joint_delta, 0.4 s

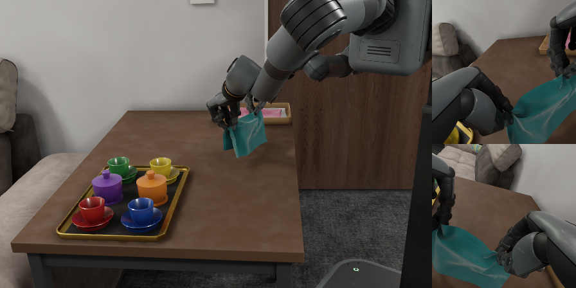R joints 36 18 -77 117 -3 -89 95, 402 138 122, 5 26 -96, 100 3 6, 0, tips 18 46 121, 24 55 124, 6 52 123, -14 43 57. L joints -37 95 -8 137 19 -22 77, 406 267 119, 2 -25 -97, -99 14 -6, 0, tips 16 -37 124, 24 -51 125, 6 -54 122, -14 -43 56. Torso joints 659. Base. Camera -338 1290 584, 57 -73 -38, -80 -60 -4

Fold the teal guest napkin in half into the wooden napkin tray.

R464504512515446421561500t501513494i499489495m500493496r500500500 L865509203480670517325500t504475490i499516493m500506497r500500500 B500500500
